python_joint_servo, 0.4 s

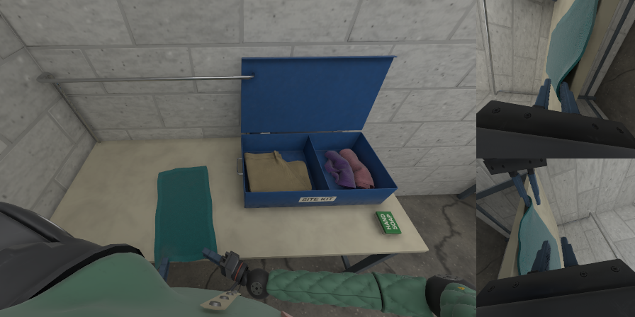R joints 38 27 -112 112 87 25 37, 297 214 83, 13 99 -3, 7 3 100, 22. L joints -8 59 -85 120 106 104 33, 224 352 37, 91 37 -17, -16 -6 -98, 20. Torso joints 926. Base. Head 20 49. Camera 129 30 862, 62 22 -75, 34 -94 0
right.servo_j([0.665, 0.470, -1.955, 1.947, 1.512, 0.440, 0.648])
right.gripper.move(0.022)
left.servo_j([-0.137, 1.037, -1.487, 2.099, 1.842, 1.811, 0.584])
left.gripper.move(0.020)
torso.move(0.926)
base.move(0.000, 0.000, 0.000)
head.move(0.351, 0.851)

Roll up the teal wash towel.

right.servo_j([0.665, 0.475, -1.961, 1.954, 1.509, 0.444, 0.649])
left.servo_j([-0.159, 1.034, -1.469, 2.101, 1.830, 1.808, 0.579])
base.move(0.000, 0.000, -0.001)
